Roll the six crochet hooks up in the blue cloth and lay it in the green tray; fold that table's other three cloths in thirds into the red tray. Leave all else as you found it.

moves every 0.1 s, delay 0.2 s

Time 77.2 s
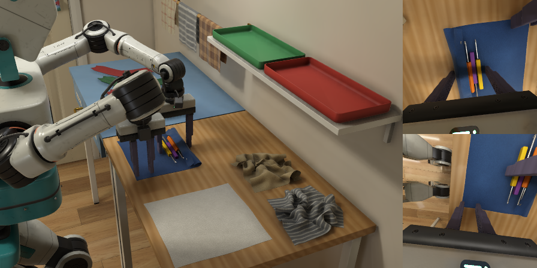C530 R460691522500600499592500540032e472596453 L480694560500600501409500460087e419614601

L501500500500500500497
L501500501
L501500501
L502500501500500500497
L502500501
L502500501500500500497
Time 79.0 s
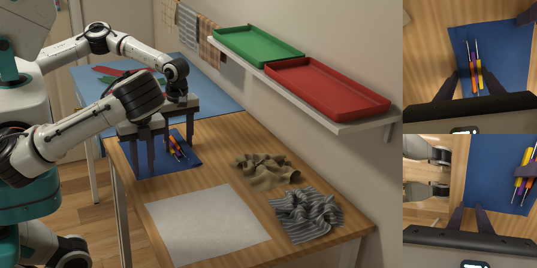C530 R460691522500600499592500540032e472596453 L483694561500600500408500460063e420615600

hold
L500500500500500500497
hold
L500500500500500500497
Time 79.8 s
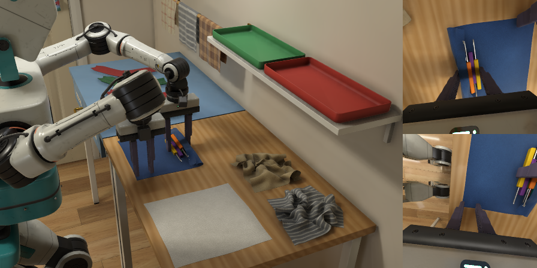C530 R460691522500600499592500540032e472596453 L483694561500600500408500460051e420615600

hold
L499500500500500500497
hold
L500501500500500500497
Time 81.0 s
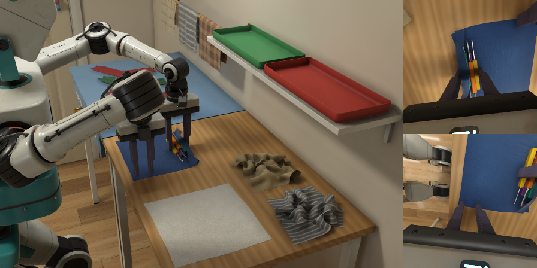C530 R460691522500600499592500540032e472596453 L483694561500600500408500460046e420615600

hold
hold
hold
hold
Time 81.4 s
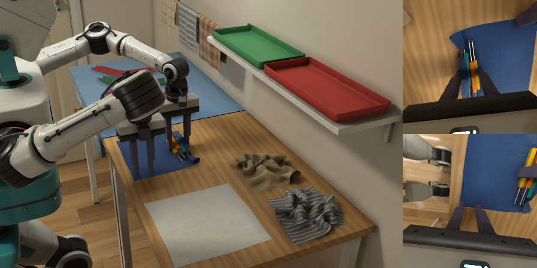C530 R460691522500600499592500540032e472596453 L483694561500600500408500460046e420615600

hold
L500500500
hold
hold
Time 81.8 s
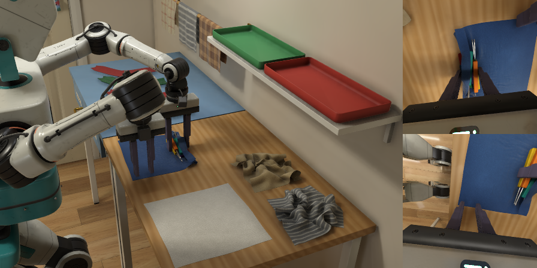C530 R460691522500600499592500540032e472596453 L483693561500600500408500460046e420615600

hold
hold
hold
hold
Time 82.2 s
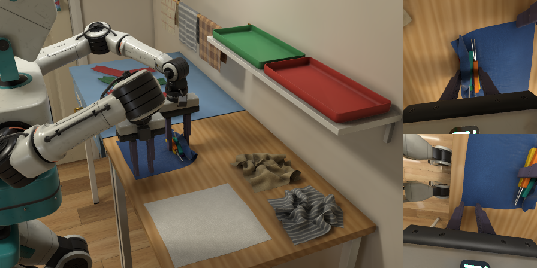C530 R460691522500600500592500540032e472596453 L483693561500600500408500460047e420615600

hold
hold
hold
hold
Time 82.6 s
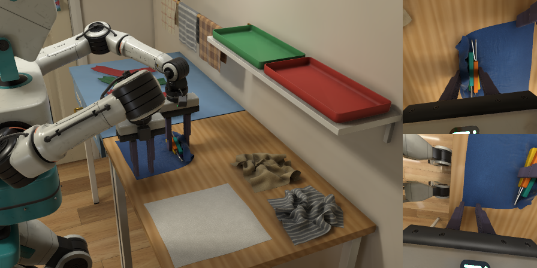C530 R460691522500600499592500540032e472596453 L483693561500600500408500460047e420615600

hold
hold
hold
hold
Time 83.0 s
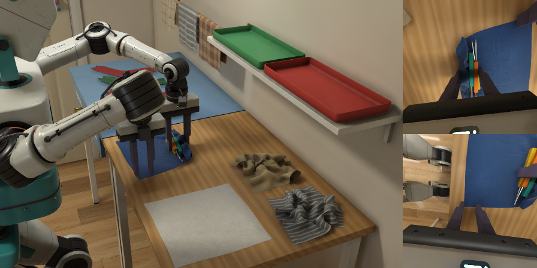C530 R460691522500600499592500540032e472596453 L483694561500600501408500460047e420615600

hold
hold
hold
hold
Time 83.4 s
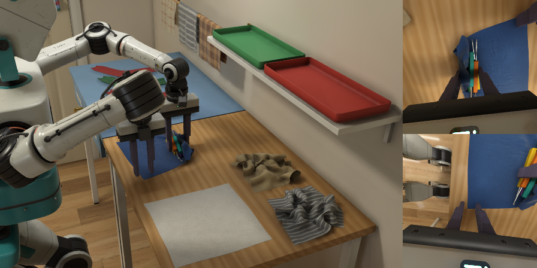C530 R460691522500600499592500540032e472596453 L483694561500600500408500460047e420615600

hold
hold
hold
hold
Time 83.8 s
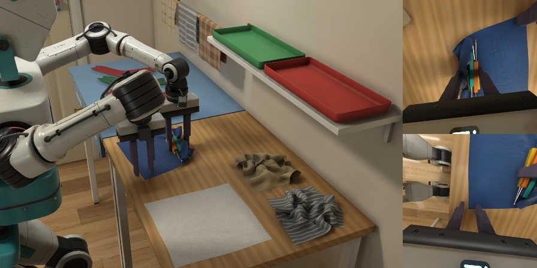C530 R460691522500600499592500540032e472596453 L483694561500600500408500460046e420615600

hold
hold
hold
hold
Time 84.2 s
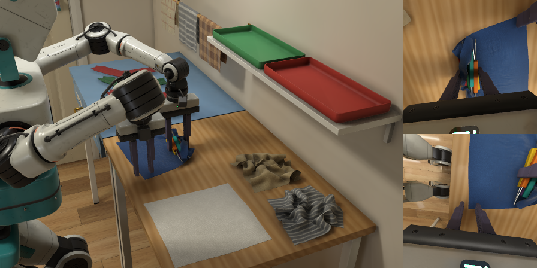C530 R460691522500600499592500540032e472596453 L483694561500600500408500460046e420615600

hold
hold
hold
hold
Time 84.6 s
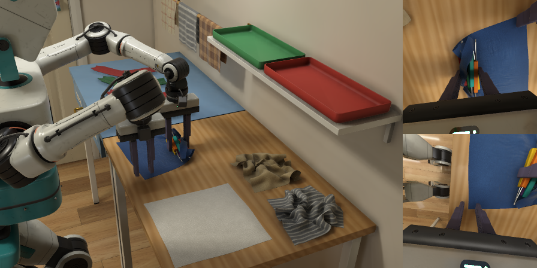C530 R460691522500600499592500540032e472596453 L483694561500600500408500460046e420615600

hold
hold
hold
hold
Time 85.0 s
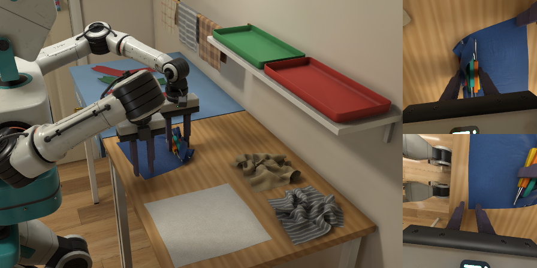C530 R460691522500600499592500540032e472596453 L483694561500600500408500460046e420615600

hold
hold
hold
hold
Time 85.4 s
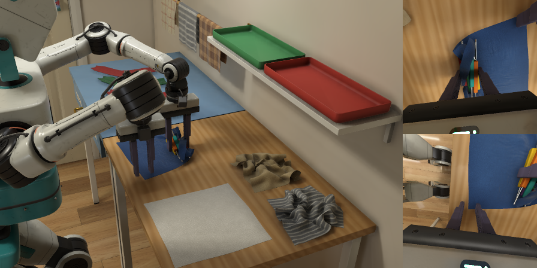C530 R460691522500600499592500540032e472596453 L483694561500600500408500460046e420615600

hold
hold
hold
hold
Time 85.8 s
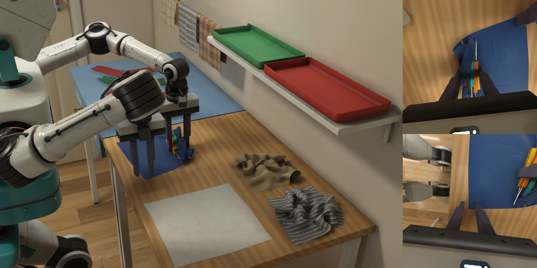C530 R460691522500600499592500540032e472596453 L483694561500600500408500460046e420615600

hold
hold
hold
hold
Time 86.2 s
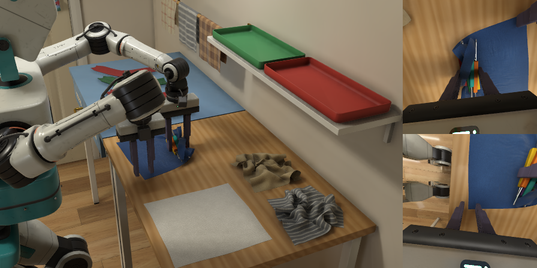C530 R460691522500600499592500540032e472596453 L483694561500600500408500460046e420615600

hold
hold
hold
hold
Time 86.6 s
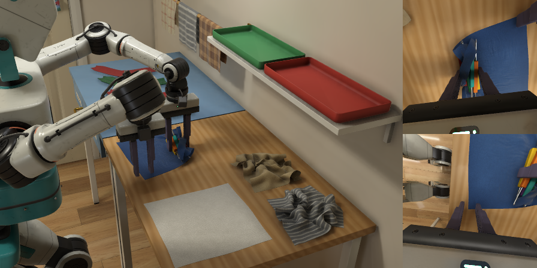C530 R460691522500600499592500540032e472596453 L483694561500600500408500460046e420615600

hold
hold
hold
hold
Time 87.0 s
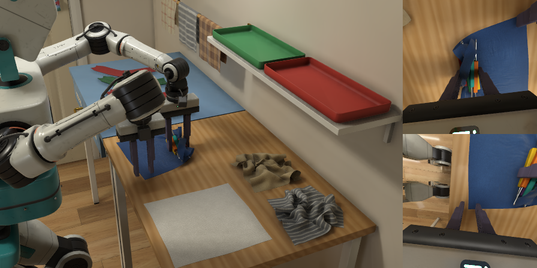C530 R460691522500600499592500540032e472596453 L483694561500600500408500460046e420615600

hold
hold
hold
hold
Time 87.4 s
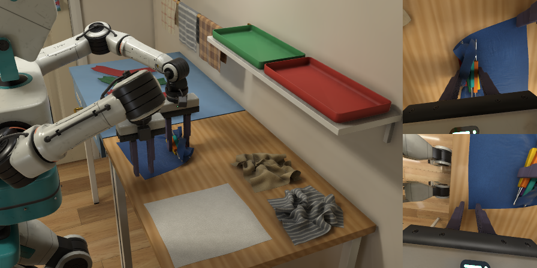C530 R460691522500600499592500540032e472596453 L483694561500600500408500460046e420615600

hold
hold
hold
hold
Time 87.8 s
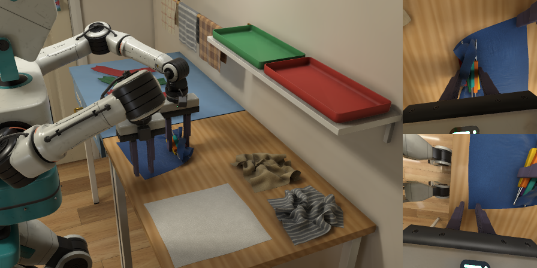C530 R460691522500600499592500540032e472596453 L483694561500600500408500460046e420615600

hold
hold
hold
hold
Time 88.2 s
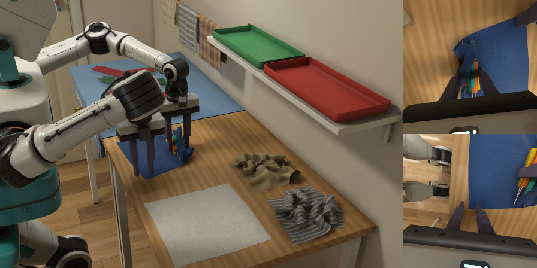C530 R460691522500600499592500540032e472596453 L483694561500600500408500460046e420615600

L500499500500500500530
L500498500
hold
hold
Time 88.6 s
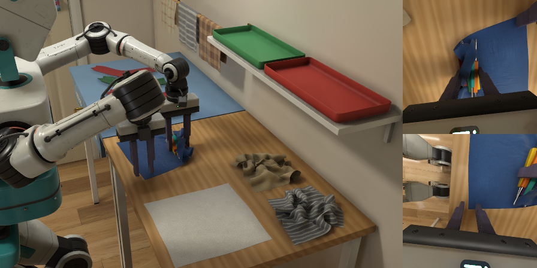C530 R460691522500600499592500540032e472596453 L483693561500600500408500460046e420615600

L500499500
hold
hold
hold
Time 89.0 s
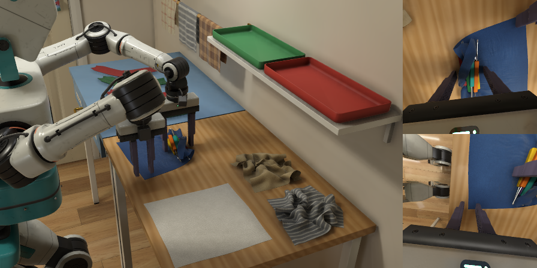C530 R460691522500600499592500540032e472596453 L483693561500600500408500460076e420615600

hold
hold
L500496500
L500491500
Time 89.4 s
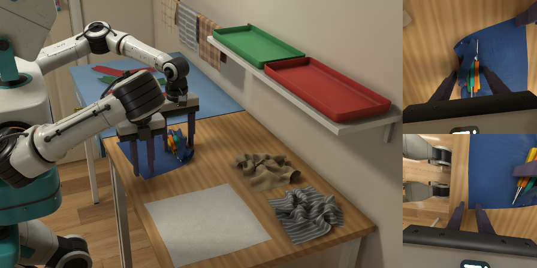C530 R460691522500600499592500540032e472596453 L483693561500600500408500460076e420615600

L500486500
L501484500
L501483500
L500483500
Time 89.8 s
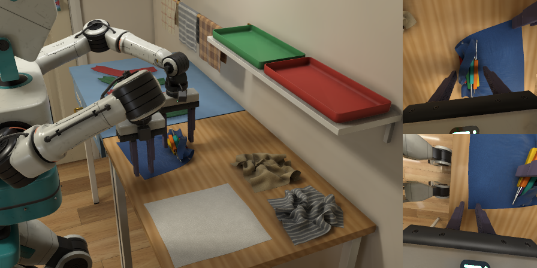C530 R460691522500600499592500540032e472596453 L483687561500600500408500460076e419613600

L501484500
L501487501500500501497
L500491508
L499494517
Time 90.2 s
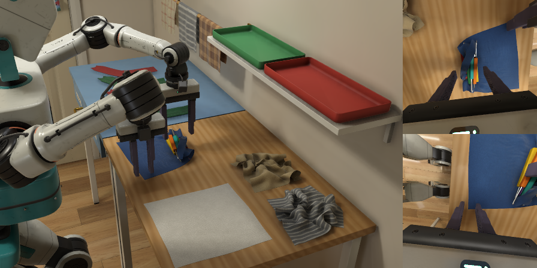C530 R460691522500600499592500540032e472596453 L483681562499600500408500460076e419610599

L498496524
L498497528
L498497530500500500497
L498497530
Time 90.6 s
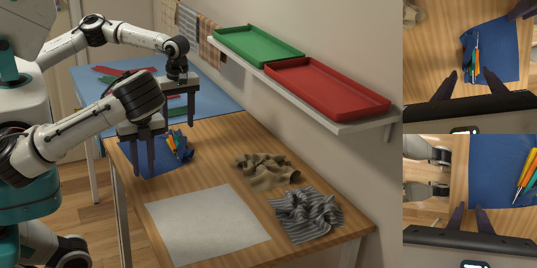C530 R460691522500600500592500540032e472596453 L483678571499600500408499460073e415610604

L498498526500500500497
L498498520
L499499511500500500497
hold
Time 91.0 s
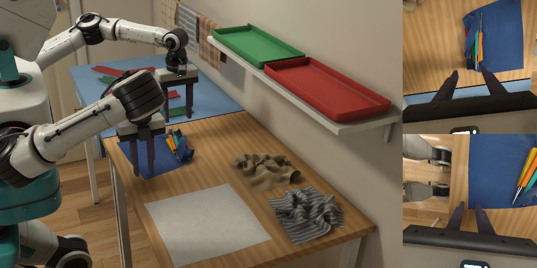C530 R460691522500600500592500540032e472596453 L481677583499600500408499460067e411610609

L500500499501500500497
hold
hold
hold
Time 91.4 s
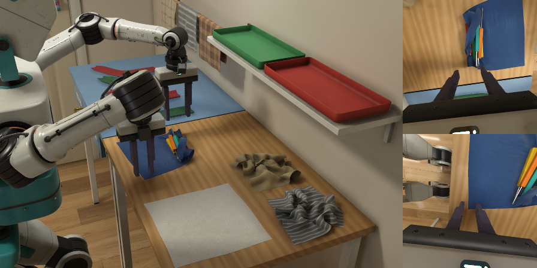C530 R460691522500600500592500540032e472596453 L481677583500600500408500460061e411610609

L500500500
L500500500500500500497
L501502499
L502506498499500500497e500499499
L503509498e502501498
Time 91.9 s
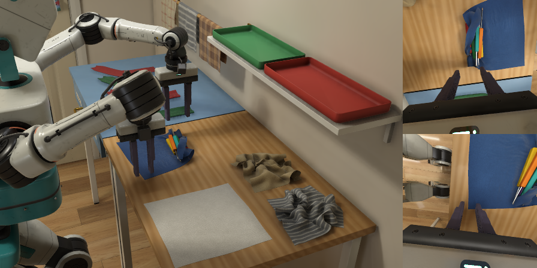C530 R460691522500600499592500540032e472596453 L482677583500600500408500460058e411610609

L503510497500500500497
L503512497
L503512498500499499497
L502511499
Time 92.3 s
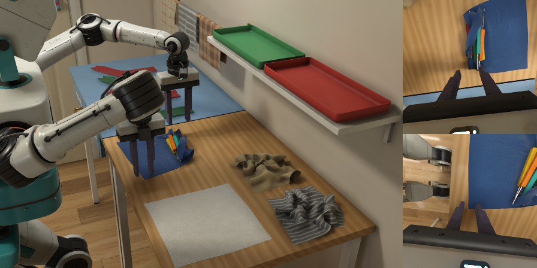C530 R460691522500600499592500540032e472596453 L483682582499600500408499460052e413612608

L501510499500500500497
L501510499
L500510499500500500497
L500509500
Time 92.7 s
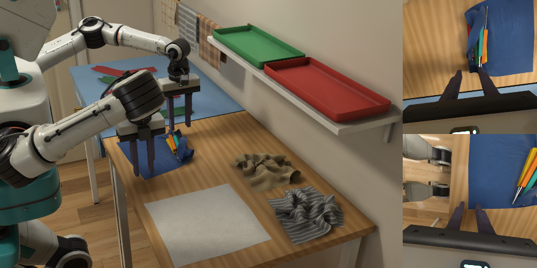C530 R460691522500600499592500540032e472596453 L484687581500600500409500459046e414614608

L500509500500500500497
L500508500
L500507500500500500497
L500505500
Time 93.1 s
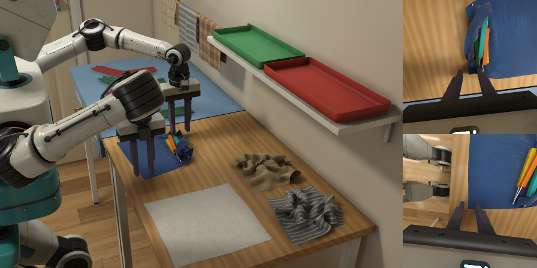C530 R460691522500600499592500540032e472596453 L483690581500600500409500459040e414616608

L500502499500500500497
L500500500
L500500500500500500497
hold
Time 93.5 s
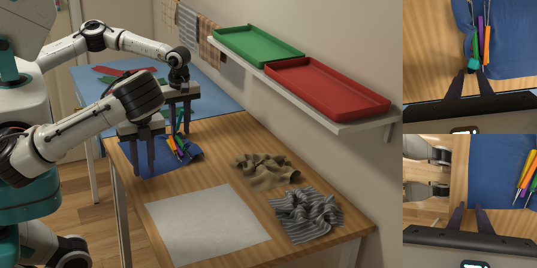C530 R460691522500600499592500540032e472596453 L483692581500600500409500459034e414616608

L500500500500500500497
hold
L500500500500500500497
hold
